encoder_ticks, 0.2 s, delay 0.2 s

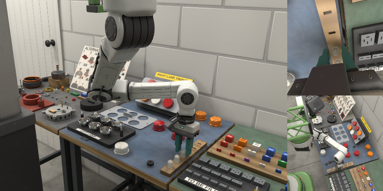R joints -73 49 116 125 -43 -96 -61, 573 -60 48, 0 0 -100, 1 -100 0, 34. Torso joints 519. Base. Camera -261 -526 613, 73 59 -35, 63 -78 2
1221,2604,3373,3475,1562,954,1356,34,519,0,0,2048

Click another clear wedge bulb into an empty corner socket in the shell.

1220,2604,3375,3474,1563,956,1357,0,519,0,0,2048
